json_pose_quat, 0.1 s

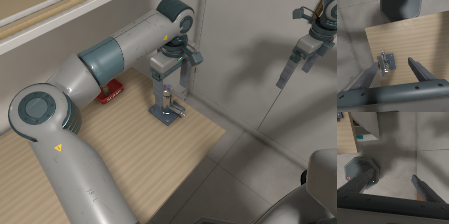R 376 -471 204, 0 0 -100, 0 -100 0, 128. L 543 -74 214, 0 0 -100, -20 98 0, 100. Base. Camera 155 218 771, 48 -35 -81, -57 -82 2
{"right": {"position": [0.376, -0.471, 0.204], "rotation": [0.002, -1.000, -0.001, 0.001], "gripper": 0.128}, "left": {"position": [0.543, -0.074, 0.214], "rotation": [0.000, -0.100, 0.995, -0.001], "gripper": 0.100}, "base": [0.000, 0.000, 0.000]}

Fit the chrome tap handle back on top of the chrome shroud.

{"done": true}
